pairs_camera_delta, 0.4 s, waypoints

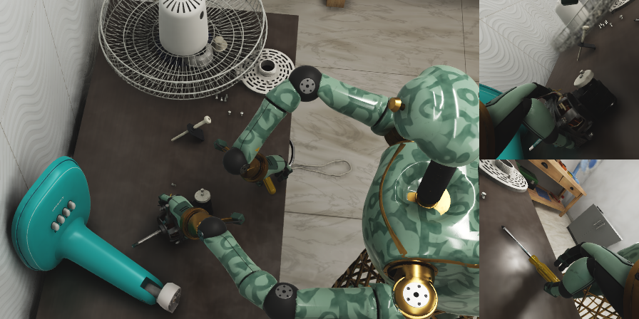R 67 44 1817, -4 49 87, 90 -36 25, 33, tips 12 17 104, 18 62 105, 3 62 105. L -133 128 1735, -17 40 90, 61 76 -22, 71, tips 4 1 103, 19 -84 106, 4 -81 105. Camera 1615, 3 -50 -86

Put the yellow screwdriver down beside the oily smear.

R: position x=+0 y=-18 z=-31 rotation rx=+0.0 ry=+0.1 rz=-0.1 grip=+1 thumb thumb_x=+0 thumb_y=+0 thumb_z=+0 index index_x=+0 index_y=+0 index_z=+0 middle middle_x=+0 middle_y=+0 middle_z=+0 | L: position x=+0 y=+3 z=+5 rotation rx=+0.2 ry=+0.0 rz=+0.2 grip=-15 thumb thumb_x=+11 thumb_y=-48 thumb_z=-10 index index_x=-2 index_y=+31 index_z=+2 middle middle_x=+0 middle_y=+17 middle_z=-1
